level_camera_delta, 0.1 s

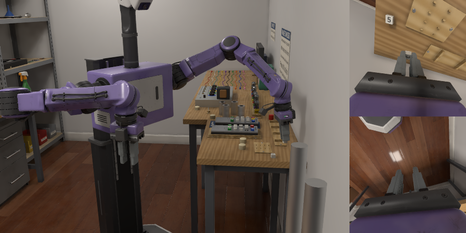R -159 448 1040, 0 100 0, 94 0 -35, 28. L 446 523 1401, 14 99 0, -1 0 100, 15. Base. Camera 589, -1 29 96, 100 3 0

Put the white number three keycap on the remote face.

R500500501500500500500 L465490561500564501486 B500500500
